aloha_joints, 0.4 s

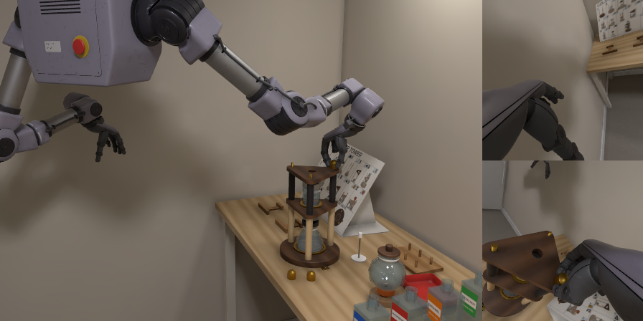R joints 31 33 65 65 -93 -79, 529 -448 303, 0 -1 -100, 35 94 -1, 18, tips 16 31 124, 22 63 125, 5 64 125, -12 42 56, -28 40 51. L joints -27 14 133 7 -68 10, 333 307 291, 0 -1 -100, -100 0 0, 96, tips 15 12 123, 26 -105 124, 5 -106 125, -16 -106 122, -40 -102 103. Torso joints 779. Base. Camera -827 -836 706, 85 45 -27, 47 -88 -1
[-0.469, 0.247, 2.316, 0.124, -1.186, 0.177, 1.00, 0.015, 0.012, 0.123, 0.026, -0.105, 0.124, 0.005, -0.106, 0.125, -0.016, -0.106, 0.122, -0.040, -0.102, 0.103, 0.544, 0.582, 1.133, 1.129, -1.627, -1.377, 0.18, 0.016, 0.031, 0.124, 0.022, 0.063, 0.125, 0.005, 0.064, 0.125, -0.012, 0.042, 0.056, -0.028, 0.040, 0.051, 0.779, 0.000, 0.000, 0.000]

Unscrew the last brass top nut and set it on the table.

[-0.469, 0.248, 2.317, 0.125, -1.188, 0.177, 1.00, 0.015, 0.012, 0.123, 0.026, -0.105, 0.124, 0.005, -0.106, 0.125, -0.016, -0.106, 0.122, -0.040, -0.102, 0.103, 0.752, 0.511, 0.824, 0.995, -1.806, -1.772, 0.18, 0.016, 0.030, 0.124, 0.022, 0.063, 0.125, 0.005, 0.064, 0.124, -0.012, 0.042, 0.056, -0.028, 0.039, 0.051, 0.778, 0.000, 0.000, 0.000]
